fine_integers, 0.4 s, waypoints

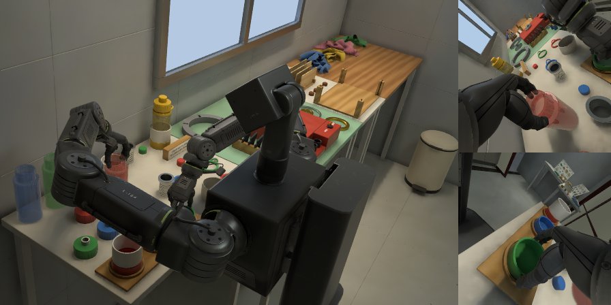R 345 -121 841, 2 0 -100, -8 100 0, 76, tips 13 -4 104, 20 85 105, 5 84 105, -9 35 47, -18 35 43. L 557 -71 955, 0 0 -100, 1 100 0, 46, tips 13 -10 104, 20 -69 105, 5 -68 105, -9 -34 54, -18 -33 49. Base. Camera -254 817 1736, 39 -77 -51, -85 -52 13
34517,-12124,84053,-1272,31180,18,7636,1282,-410,10406,2028,8525,10468,496,8445,10550,-851,3476,4711,-1822,3515,4286,55692,-7122,95511,88,31406,35,4603,1262,-981,10419,1992,-6879,10487,513,-6810,10500,-866,-3361,5405,-1764,-3264,4872,0,0,0

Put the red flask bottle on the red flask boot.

36855,-14143,90245,-480,31205,33,8030,1282,-1063,10305,2026,8974,10366,496,8903,10548,-847,3367,5228,-1834,3311,4683,54528,-6147,102890,87,31398,30,3018,1366,-2909,10125,1896,-5680,10402,513,-5711,10300,-859,-3355,5065,-1661,-3265,4642,-4,0,0
